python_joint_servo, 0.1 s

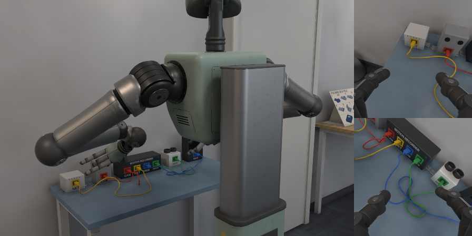R joints -16 67 -13 125 -17 -20 123, 511 -262 937, 72 39 -57, 65 -66 38, 69, tips 0 -44 145, 23 102 130, 0 42 147, -23 102 129. L joints 38 50 -69 132 -42 -94 -143, 497 202 957, 78 22 -58, 26 -97 -2, 71, tips 0 45 145, 23 -102 129, 0 -43 147, -23 -103 129. Torso joints 798. Base. Camera -818 795 1423, 79 -58 -20, -59 -80 -1
right.servo_j([-0.286, 1.165, -0.223, 2.179, -0.291, -0.358, 2.149])
right.gripper.move(0.069)
right.move_thumb(0.000, -0.044, 0.145)
right.move_index(0.023, 0.102, 0.130)
right.move_middle(0.000, 0.042, 0.147)
right.move_ring(-0.023, 0.102, 0.129)
left.servo_j([0.658, 0.876, -1.212, 2.311, -0.728, -1.639, -2.496])
left.gripper.move(0.071)
left.move_thumb(0.000, 0.045, 0.145)
left.move_index(0.023, -0.102, 0.129)
left.move_middle(0.000, -0.043, 0.147)
left.move_ring(-0.023, -0.103, 0.129)
torso.move(0.798)
base.move(0.000, 0.000, 0.000)

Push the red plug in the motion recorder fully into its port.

finish()
